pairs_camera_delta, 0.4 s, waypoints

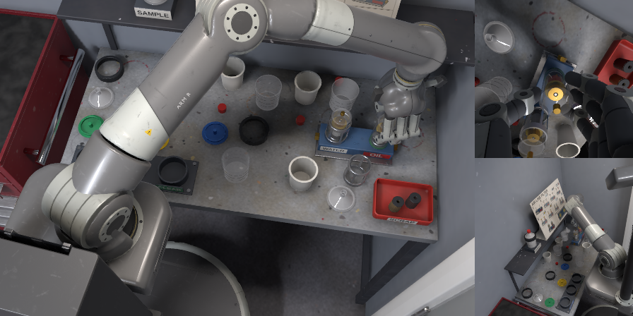R 360 -84 1236, 1 46 89, 20 87 -46, 43, tips 0 -31 175, 30 25 177, 0 35 179, -30 23 177. Base. Camera 1199, -1 -44 -90

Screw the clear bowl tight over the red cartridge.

position x=+2 y=+0 z=+0 rotation rx=+0.5 ry=+21.4 rz=+43.1 grip=-14 thumb thumb_x=+0 thumb_y=+9 thumb_z=-3 index index_x=+0 index_y=+0 index_z=+0 middle middle_x=+0 middle_y=-13 middle_z=-3 ring ring_x=+0 ring_y=+0 ring_z=+0 | base forward=+0 left=+0 turn_left=+0.0
